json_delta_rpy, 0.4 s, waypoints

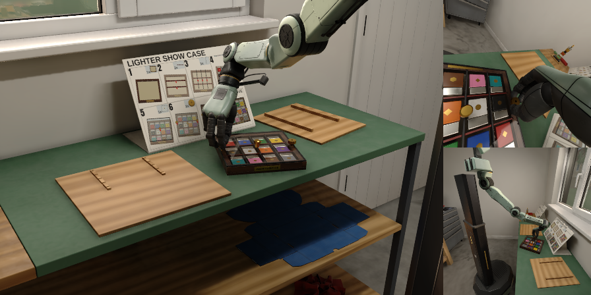R 441 -402 55, 0 0 -100, 41 91 0, 15, tips 19 40 148, 31 74 150, 7 74 149, -13 52 67. Base. Camera 339 965 629, 7 -91 -40, -100 -8 1

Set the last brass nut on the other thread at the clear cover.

{"arm": {"position": {"x": 0.1, "y": -0.2, "z": -2.4}, "rotation": {"roll": -0.1, "pitch": 0.0, "yaw": 0.0}, "grip": 0.00, "thumb": {"thumb_x": 1.0, "thumb_y": 17.0, "thumb_z": -5.0}, "index": {"index_x": -1.6, "index_y": -8.5, "index_z": -2.8}, "middle": {"middle_x": 0.0, "middle_y": -7.5, "middle_z": -2.9}, "ring": {"ring_x": 0.0, "ring_y": -0.5, "ring_z": -0.1}}, "base": {"forward": 0.1, "left": 0.1, "turn_left": 0.0}}
